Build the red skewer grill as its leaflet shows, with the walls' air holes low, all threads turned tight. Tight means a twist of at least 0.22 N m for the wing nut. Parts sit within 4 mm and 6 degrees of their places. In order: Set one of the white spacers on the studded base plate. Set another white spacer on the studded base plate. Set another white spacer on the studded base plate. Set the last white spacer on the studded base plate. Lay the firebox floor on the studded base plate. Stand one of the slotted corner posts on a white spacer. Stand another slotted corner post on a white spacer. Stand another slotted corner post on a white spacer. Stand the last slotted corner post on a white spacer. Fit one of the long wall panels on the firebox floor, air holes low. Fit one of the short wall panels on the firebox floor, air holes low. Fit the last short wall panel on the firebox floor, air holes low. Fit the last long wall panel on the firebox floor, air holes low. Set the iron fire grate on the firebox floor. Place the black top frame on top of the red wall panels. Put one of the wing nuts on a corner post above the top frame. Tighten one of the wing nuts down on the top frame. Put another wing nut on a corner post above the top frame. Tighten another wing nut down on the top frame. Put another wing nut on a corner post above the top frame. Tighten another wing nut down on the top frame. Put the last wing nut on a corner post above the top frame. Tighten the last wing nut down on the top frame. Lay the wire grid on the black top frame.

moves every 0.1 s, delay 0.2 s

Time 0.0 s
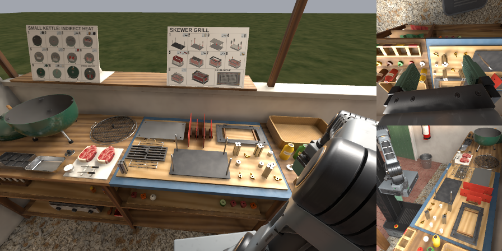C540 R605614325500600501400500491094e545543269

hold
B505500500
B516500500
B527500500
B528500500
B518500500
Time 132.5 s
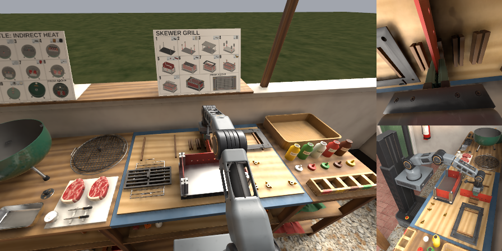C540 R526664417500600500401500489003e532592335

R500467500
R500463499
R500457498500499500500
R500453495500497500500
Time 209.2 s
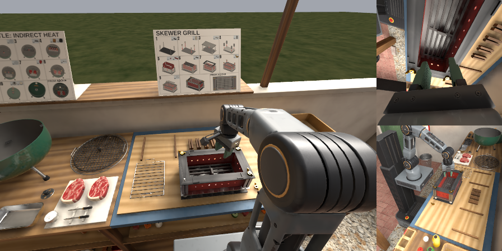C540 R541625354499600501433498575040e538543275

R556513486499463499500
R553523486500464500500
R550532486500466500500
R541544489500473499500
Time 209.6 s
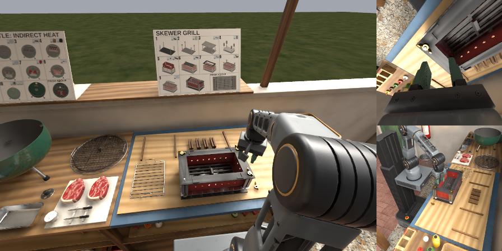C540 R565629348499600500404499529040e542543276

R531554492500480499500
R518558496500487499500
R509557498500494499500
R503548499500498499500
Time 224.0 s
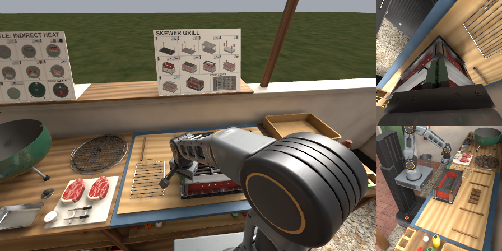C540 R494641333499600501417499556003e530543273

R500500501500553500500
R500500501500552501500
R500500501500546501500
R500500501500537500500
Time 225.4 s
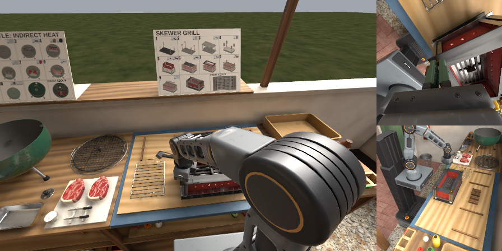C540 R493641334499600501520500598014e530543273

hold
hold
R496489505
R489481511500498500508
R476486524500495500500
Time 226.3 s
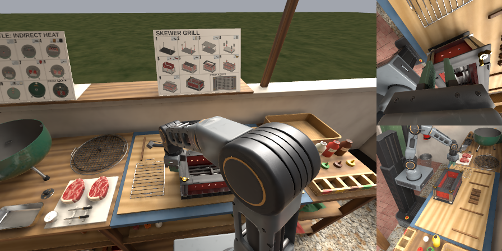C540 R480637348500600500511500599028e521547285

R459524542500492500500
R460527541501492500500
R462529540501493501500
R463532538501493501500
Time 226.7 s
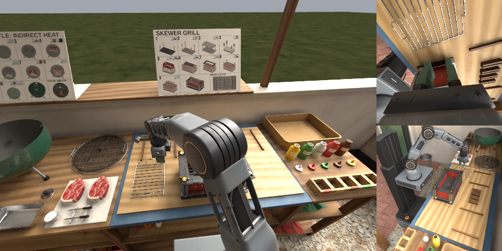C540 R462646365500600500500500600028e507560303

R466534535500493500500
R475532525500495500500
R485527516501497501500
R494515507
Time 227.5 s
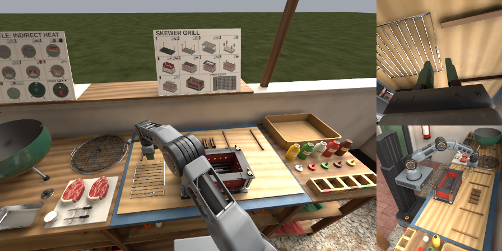C540 R447664381499600501489499599028e495584317

R501511500
R501522500
R501528500
R501526500
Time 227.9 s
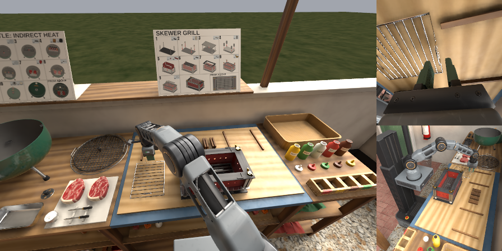C540 R447669381499600501489499599028e495586318

R501516500
hold
R500500500
R500500500500500500472
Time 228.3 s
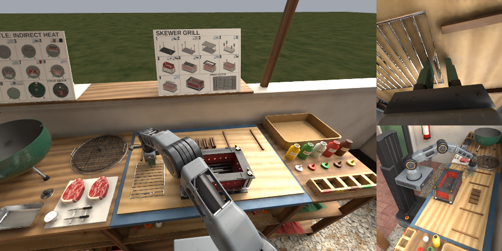C540 R447676381499600501489499599028e494590320

hold
hold
hold
hold
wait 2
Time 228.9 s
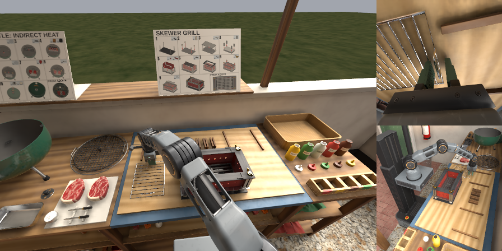C540 R447676381499600501489499599017e494590320

hold
hold
hold
R500490500
R500478500
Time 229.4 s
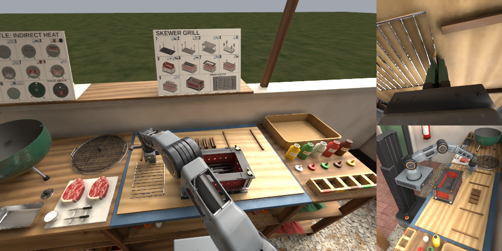C540 R447676381499600501489499599003e494590320

R500464499
R501454499499499500500
R503445498499497500500
R507439497499494500500
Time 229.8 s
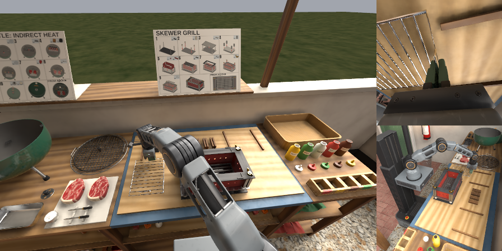C540 R447665381499600501489499599003e496583317

R514439494499489500500
R521442490499484500500
R530450485499476500500
R538459481499470499500
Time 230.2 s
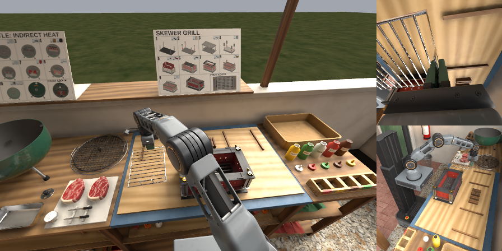C540 R452640379499600501476498597003e502570310

R544471479499466499500
R545483478499464499500
R545493478499463499500
R545499478499464499500
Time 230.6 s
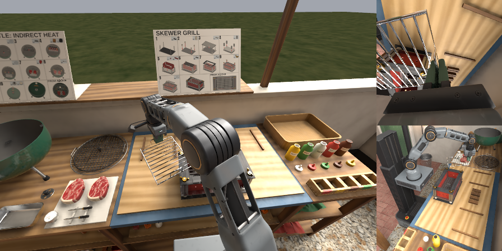C540 R468625371499600501435498576003e514555299

R546504478498464499500
R546509478498464499500
R543514480499465499500
R539519481500469499500
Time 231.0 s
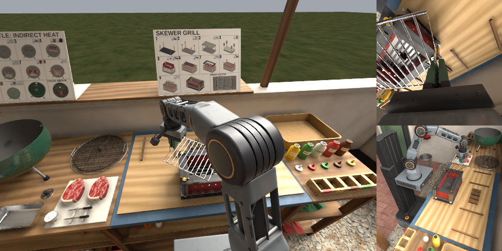C540 R487625362498600501405498532003e524547288

R528521487500478498500
R516519493499488498500
R507512497499495498500
hold
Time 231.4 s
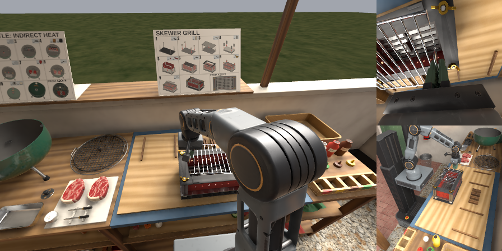C540 R501633356499600501400499492003e528546284

hold
hold
R500505500500499498500
R500511500
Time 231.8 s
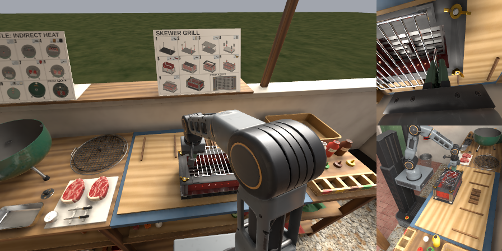C540 R502635355499600500401499490003e529546284

R500513500500500498500
R501511500
R501510500
R500508500
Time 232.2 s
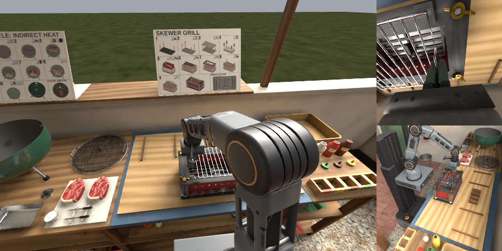C540 R502639355501600500401501489003e527546287

R500504500
R500501500500500500520
hold
hold
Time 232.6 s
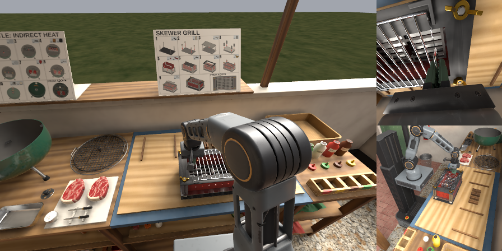C540 R502642355501600500401501489003e527547288

hold
hold
hold
hold
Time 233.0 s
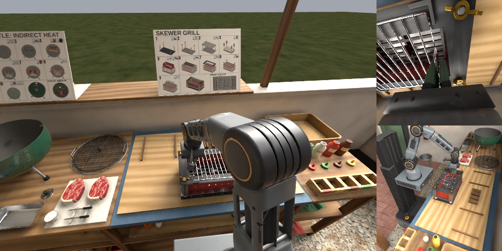C540 R502642355500600500401500489015e527547288

hold
hold
hold
R502490497
R503479492500500500540
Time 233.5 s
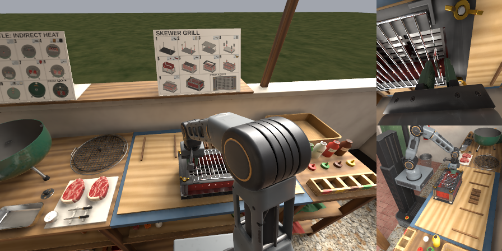C540 R502642355501600500401501489023e527547288

R505468483500500500540
R507462477500500500540
R510458472500500500540
R511458469499500500540
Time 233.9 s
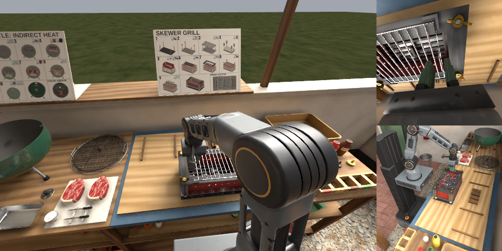C540 R504630349501600501401501489030e531543277

R510460468499500499540
R510464468500500499540
R509475473500500500536
R507488480
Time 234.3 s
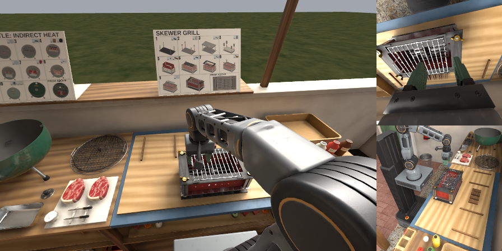C540 R509613336501600501401501489063e538542259

R503496490
hold
R500500500
hold
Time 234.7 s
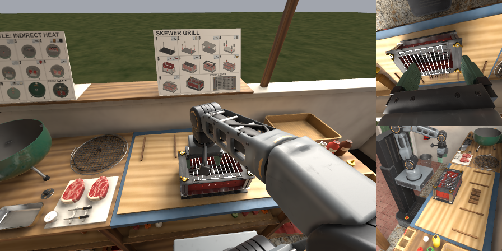C540 R510609330501600501401501489093e540542252

hold
hold
hold
hold
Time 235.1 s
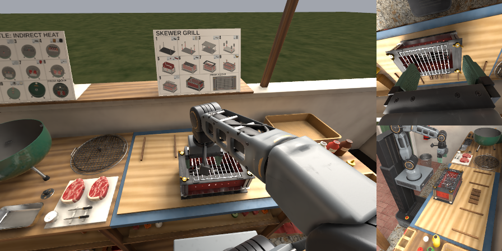C540 R511610330501600501401501489093e540542253

hold
hold
hold
hold
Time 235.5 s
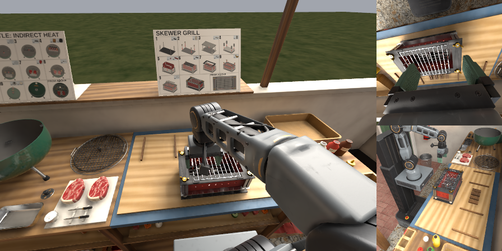C540 R511610330501600501401501489093e540542253

done
